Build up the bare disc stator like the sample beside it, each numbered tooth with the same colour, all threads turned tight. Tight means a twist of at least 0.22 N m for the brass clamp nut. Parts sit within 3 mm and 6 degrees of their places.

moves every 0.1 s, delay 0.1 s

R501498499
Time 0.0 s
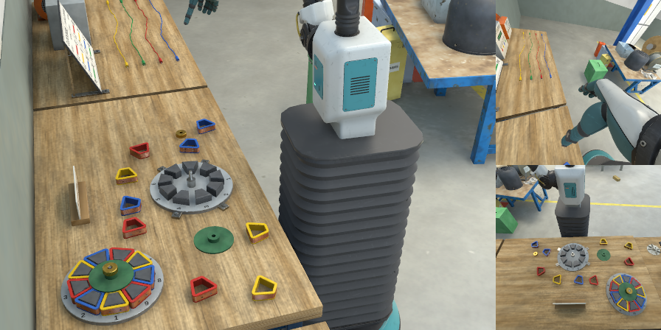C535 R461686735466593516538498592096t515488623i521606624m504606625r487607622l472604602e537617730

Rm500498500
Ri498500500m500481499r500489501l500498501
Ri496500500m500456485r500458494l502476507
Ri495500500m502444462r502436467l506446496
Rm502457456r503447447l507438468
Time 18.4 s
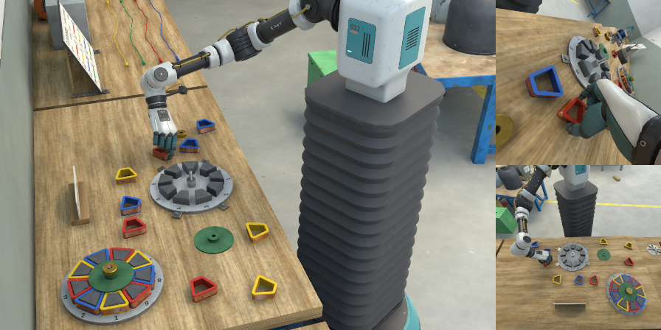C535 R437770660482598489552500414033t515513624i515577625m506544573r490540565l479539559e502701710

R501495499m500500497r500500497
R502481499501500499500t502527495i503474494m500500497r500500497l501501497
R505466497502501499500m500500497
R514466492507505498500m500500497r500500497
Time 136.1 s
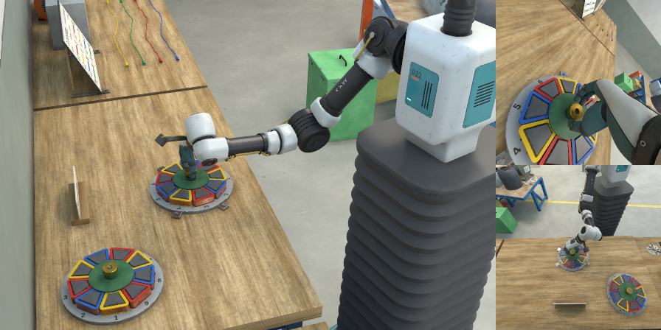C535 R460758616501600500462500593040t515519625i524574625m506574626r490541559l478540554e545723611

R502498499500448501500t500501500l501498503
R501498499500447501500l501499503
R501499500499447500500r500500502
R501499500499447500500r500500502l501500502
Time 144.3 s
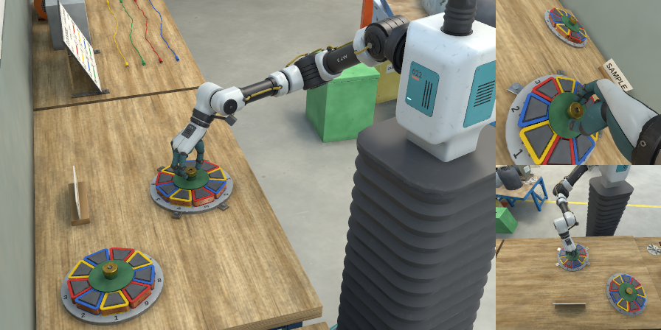C535 R460758616500600500431500427040t514519625i524574626m506574625r490540566l479539559e552702660

R500498499500463500500
R500498499500461500500
R501498499500460500500
R501498499500461500500
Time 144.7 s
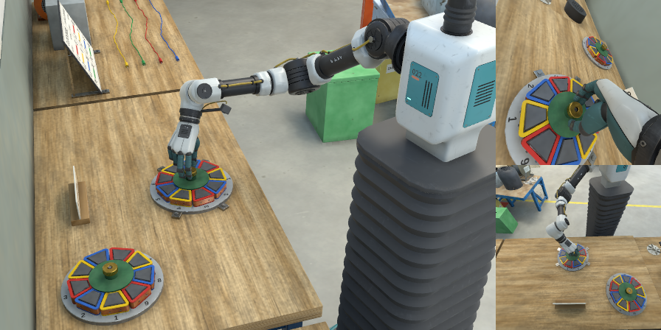C535 R460758616500600500483500401040t514519625i524574626m506574625r490540566l479539559e540702648

R501498499500464500500
R502498498500470500500
R502498499500482500500
hold
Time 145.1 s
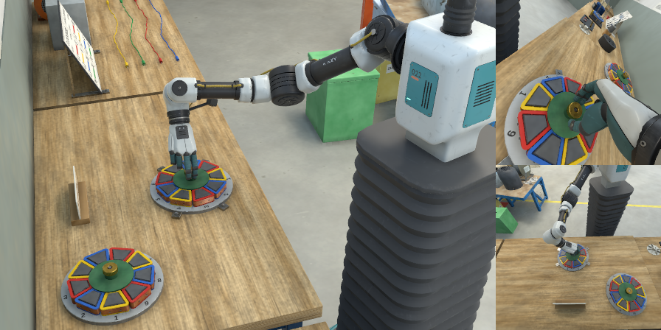C535 R460758615500600499524499403040t514520625i524574626m506574625r490540566l479539559e529701635

hold
hold
hold
R502498499t501506500i500494500m500495500
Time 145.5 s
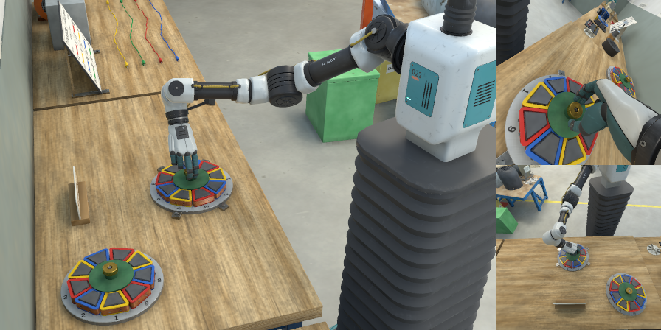C535 R460758616500600500525500403040t514519625i524574626m506574625r490540566l479539559e529701634

hold
Ri500494500m500495500
Rt500500499i500494500m500495500
Ri499499500m500494500
Rt500506499i499497499m500498499
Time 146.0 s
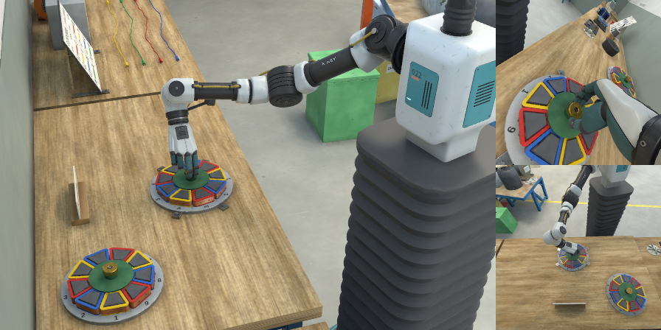C535 R460758615500600500525500403031t515522624i524568626m506568626r490540566l479539559e529701634

Rt501515497i499494498m500496498r500500498l500500498
Rt502521495i499491497m500494496r500500497
R501498500500501500500t502515497i499492498m500494498l501500497
R502498500500508500500m500493498r500500497l501501497
R502498500501517500500i499491498r500500497
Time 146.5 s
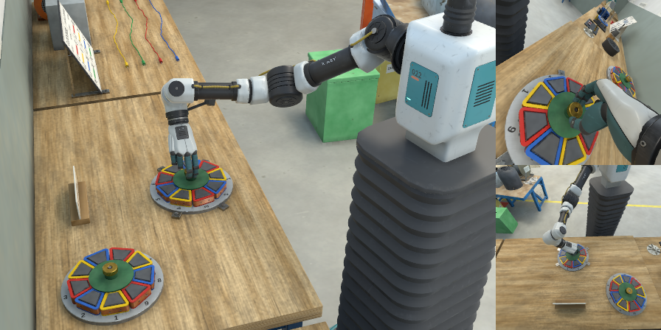C535 R460758616500600500524500403028t515525624i524568625m506568625r490540563l479539557e529701634

R502498500501531500500t502516496m499493497l501501498
R501498500500542500500t502517496i498490498m499492497r500500497l500500498
R502498500499545501500t502519495i498489497m499491497l500500498
R502498500499542501500t502520495i498488497m500491497r500501497l500500498
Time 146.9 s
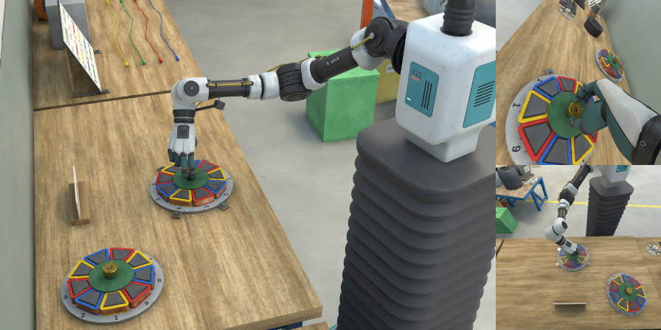C535 R460758616501600501486501401028t515525624i525568626m506568625r490540560l479540554e539703647

R502498499500539501500l500501498
R501498499500537500500r500501498
R501498498500536500500r500501498
R501498499500536501500
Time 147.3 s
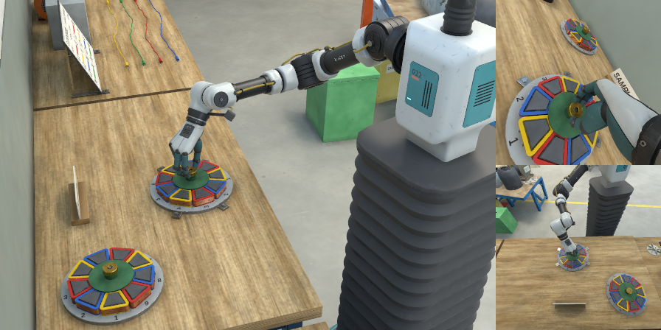C535 R460758616501600500432501427027t514526624i525568626m506568625r490541557l478541552e552702660

R501498499500538501500
R501499499500541501500t505520494m500490496r499502499l500501499
R500499499501546500500
R500498499501550500500
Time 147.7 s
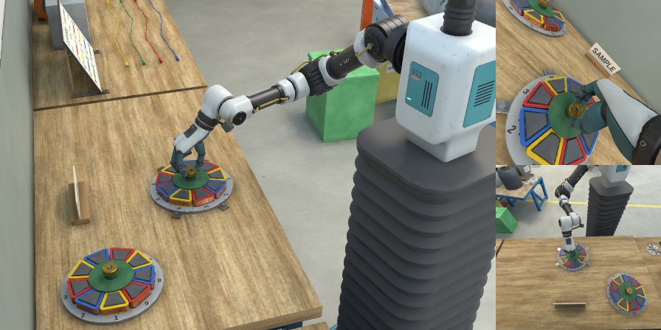C535 R460758616500600500406500465027t513526624i525568626m506568625r490542556l478541551e557708657

R500498499501553500500
R500499499501554500500
R500498498501553500500
R500498498501554500500
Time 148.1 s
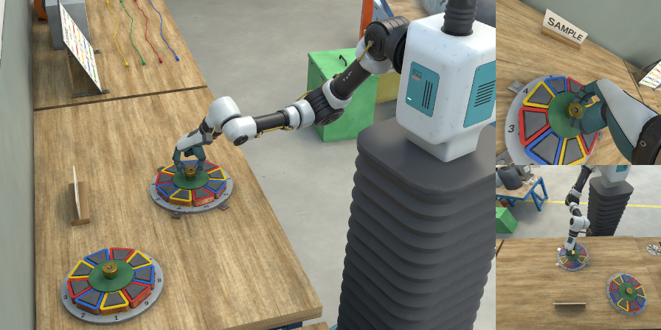C535 R460758616500600499410501543027t515525624i525568626m506567625r490543556l478542551e557724632

R500498499501554500500
R500498499501554499500
R500498499501552499500
R500498499501549499500i498490497m499492497
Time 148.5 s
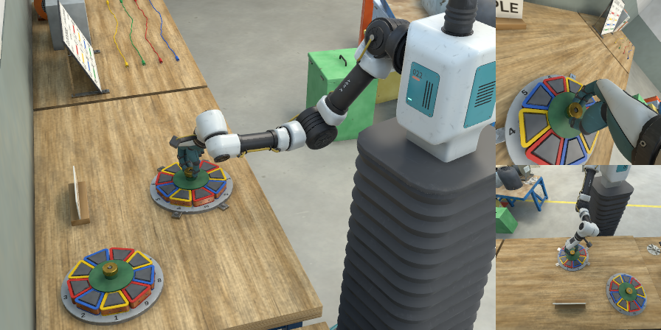C535 R460758616500600499462501592027t514525624i524567625m506567625r490543556l478542551e546723611

R500498499501541500500
R500498499501531500500
R500498499501518499500
hold
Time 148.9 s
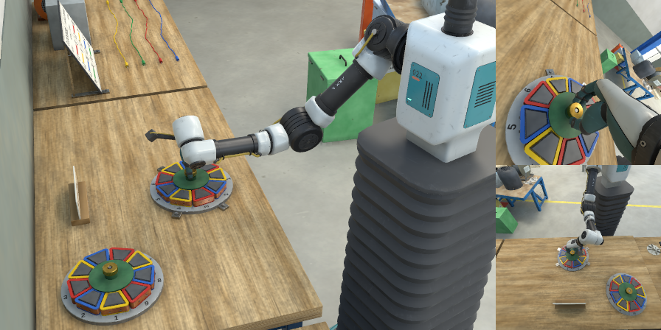C535 R460758616499600500509500600027t513525624i524567625m505567625r490543556l478542551e538717604

hold
hold
R501498500500500500500
Rt506521494
hold
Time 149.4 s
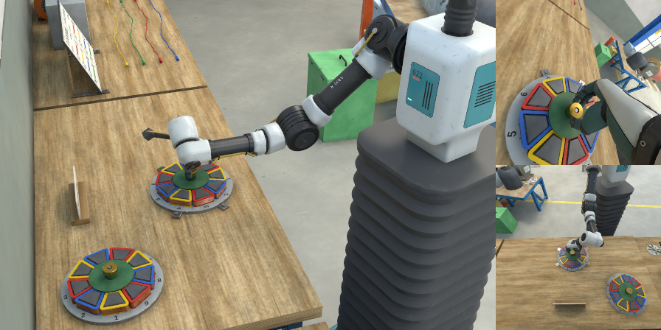C535 R460758616500600500516500599027t513525624i524567625m505567625r490543556l478542551e536716603

hold
R500498500500498500500t503513497i499494498m500495498
R500498500500495500500t500502500i500499500m500499500
R500498500500487499500t500498500i500502500m500502500
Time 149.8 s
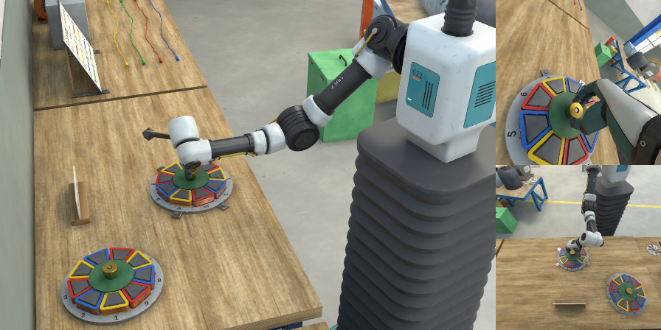C535 R460758616500600500515500599028t514525624i524568625m505567625r490543556l478542551e536716603

R500498500500478499500t500496500i500504500m500504500
R501498499500466499500t500496500i500506500m500505500r500499501l500499501
R502498499500457500500t500496500m501505500r500499502
R502498499500451500500t501498500i500502500m501503500r500498506l501498505
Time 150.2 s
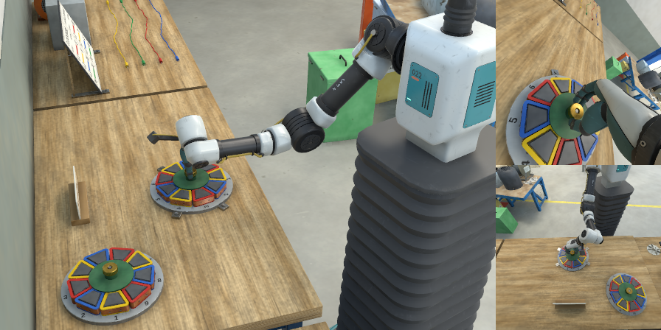C535 R460758616501600500479500598037t514520624i524573625m505572625r490542556l478542551e545723611

R502498500500449500500t501500500r500499504l501499504
R502498500500447500500r500500505l501499506
R501498500499446500500r500499505
R501498499499447500500r500499505l501499504
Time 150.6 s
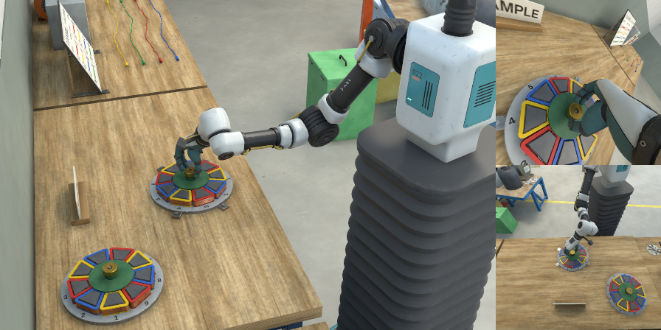C535 R460758616501600501420500560039t515520624i524574625m506574625r490541562l478540556e556724630

R501498499499446500500l500500502
R501499499499447500500l500500501
R501499499499448500500
R500498499499452500500
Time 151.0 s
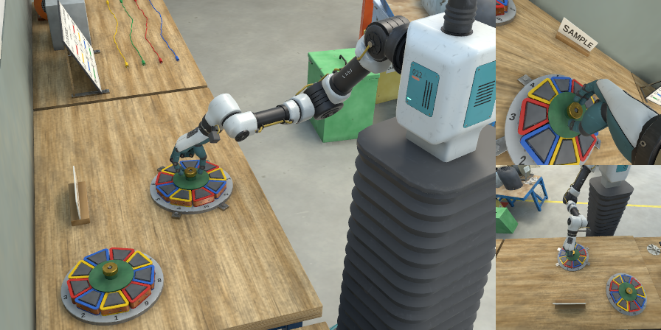C535 R460758616501600501401501489039t515520625i524574625m506574625r490540566l478539559e558712653

R500498500499457500500
R499498500499461500500
R499498500499465500500
R499498500499465500500
